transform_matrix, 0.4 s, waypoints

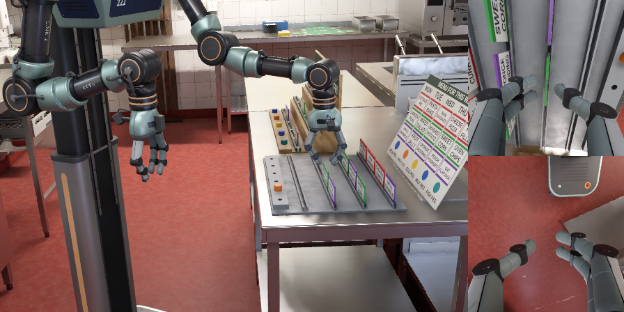R 277 -241 169, 0 0 -100, -2 100 0, 26, tips 0 -22 146, 12 21 147, -12 21 147. L 580 153 91, 5 2 -100, -91 -41 -5, 22, tips 0 20 146, 12 -19 147, -12 -19 147. Base. Camera 896 -1141 594, -39 85 -35, 91 40 -4
right matrix: -1.000 -0.018 -0.001 0.277 -0.018 1.000 0.004 -0.241 0.001 0.004 -1.000 0.169; gripper: 0.026; thumb: 0.000 -0.022 0.146; index: 0.012 0.021 0.147; middle: -0.012 0.021 0.147
left matrix: 0.409 -0.911 0.049 0.580 -0.912 -0.409 0.022 0.153 0.000 -0.054 -0.999 0.091; gripper: 0.022; thumb: 0.000 0.020 0.146; index: 0.012 -0.019 0.147; middle: -0.012 -0.019 0.147
base: 0.000 0.000 0.000

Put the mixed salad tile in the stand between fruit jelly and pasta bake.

right matrix: -1.000 -0.018 -0.001 0.277 -0.018 1.000 0.004 -0.242 0.001 0.004 -1.000 0.169; thumb: 0.000 -0.023 0.146; index: 0.012 0.021 0.146; middle: -0.012 0.021 0.146
left matrix: 0.409 -0.911 0.049 0.580 -0.912 -0.409 0.023 0.154 -0.001 -0.054 -0.999 0.069; gripper: 0.007; thumb: 0.000 0.011 0.146; index: 0.012 -0.011 0.147; middle: -0.012 -0.011 0.147
